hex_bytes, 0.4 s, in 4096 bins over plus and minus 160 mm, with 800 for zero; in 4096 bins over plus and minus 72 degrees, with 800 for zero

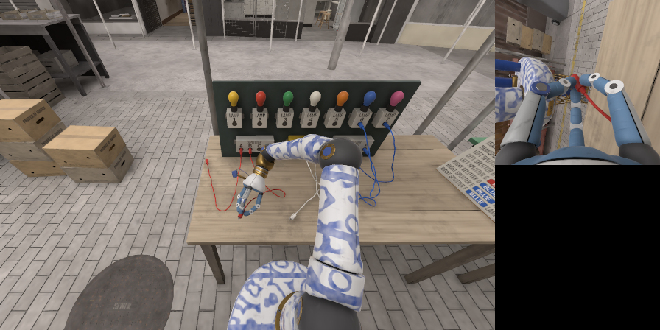R -19 645 383, -43 55 -72, 28 84 47, 11, tips 0 -11 146, 13 5 146, -14 5 146. Base. Head 0 46. Camera 774, 0 72 70, 100 0 0

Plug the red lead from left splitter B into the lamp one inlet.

AF58277D580292F8C8FFF800800800800800800800800800800800800800800
